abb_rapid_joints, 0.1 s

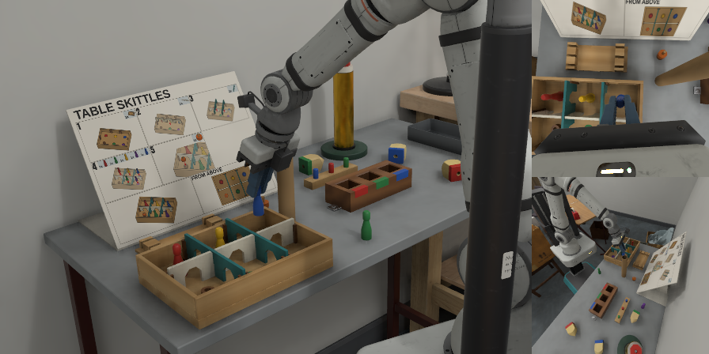R joints -25 9 120 -1 27 2, 513 206 132, 37 16 -92, 40 -92 0, 13. Torso joints 381. Camera -613 614 641, 87 -33 -38, -37 -93 -5
MoveAbsJ [-24.8,8.6,120.4,-1.4,27.4,2.2], vmax, fine, tool0;
g_MoveTo 13.5;
Set_torso [380.6];

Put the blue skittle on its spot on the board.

MoveAbsJ [-24.7,10.5,122.2,-1.5,23.7,2.3], vmax, fine, tool0;
g_MoveTo 0.0;
